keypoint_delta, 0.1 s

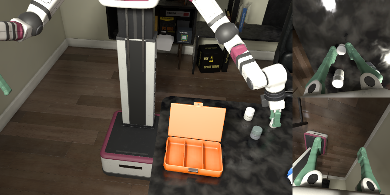R -515 523 695, 0 100 0, -99 0 14, 100. L 494 690 724, 30 95 -3, -13 1 -99, 25. Camera 724, 0 63 78, 100 0 0

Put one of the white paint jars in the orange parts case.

R500500500 L500495500503500524497501475
